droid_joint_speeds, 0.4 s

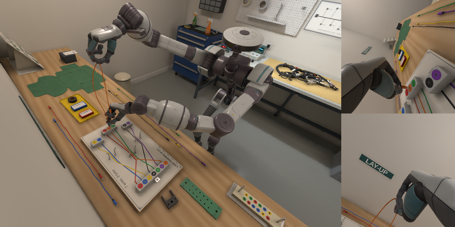R joints 142 46 -80 83 -117 66 -140, 942 -279 464, 42 0 -91, 91 1 42, 0, tips 24 50 134, 28 65 136, 9 56 79. L joints 108 3 -69 64 67 -42 -43, 945 -288 98, 61 -14 -78, 0 98 -18, 0, tips 21 -50 153, 25 -70 155, 9 -55 79. Torso joints 355. Base. Camera 1207 352 777, -59 -45 -67, -68 72 11

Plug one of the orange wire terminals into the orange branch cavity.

[0.00, 0.00, 0.00, 0.00, 0.00, 0.00, 0.00, 1.00, 0.000, 0.000, 0.000, 0.000, 0.000, 0.000, 0.000, 0.000, 0.000, 0.00, -0.04, 0.00, -0.08, 0.03, 0.02, -0.06, 1.00, 0.000, 0.000, 0.000, 0.000, 0.000, 0.000, 0.000, 0.000, 0.000, 0.000, 0.000, 0.000, 0.000]
